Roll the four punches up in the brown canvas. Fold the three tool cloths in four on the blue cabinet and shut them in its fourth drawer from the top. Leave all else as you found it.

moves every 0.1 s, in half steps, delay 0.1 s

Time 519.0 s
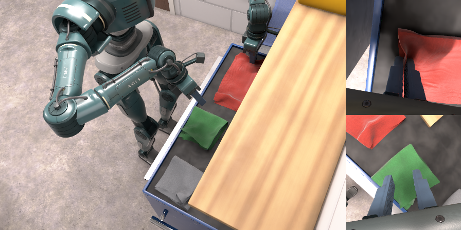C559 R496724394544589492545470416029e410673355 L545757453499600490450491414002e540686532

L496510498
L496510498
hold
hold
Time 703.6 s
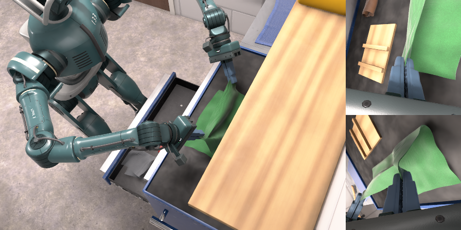C559 R493737371561573533443568454002e384702346 L520737415522567429433563538002e488709526

R478528513490486503500 L479528512505500504500
R478528510489486504500 L481530511505500504500e498502513
R480528509489486504500 L481530511506500506500e499502510
R481528511490486503500 L481530511506498506500e499500505
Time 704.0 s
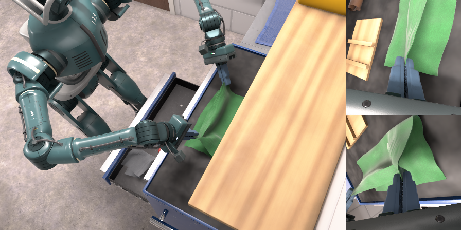C559 R489742373556576533446563444002e383703345 L516743417520570431431560540002e487710529

R481530511490486503500e497504499 L483532510506498503500
R483528510491486505500 L484530509506498503500
R484522509490486503500 L484528509507496505500
R486524508490490503500 L488528507507496505500
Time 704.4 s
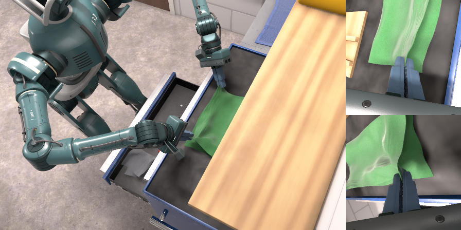C559 R485748375550580533451558434002e382704345 L512749420519573435428556542002e487710529

R491518505495494503500 L490520503
R497508502498496501500 L497510502503500501500
hold
hold
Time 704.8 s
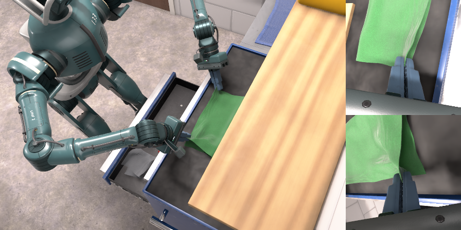C559 R483751376548582532453555430002e382705345 L511753420518576437427553543002e487710529

hold
R500500500500500500511 L500500500500500500511
hold
hold
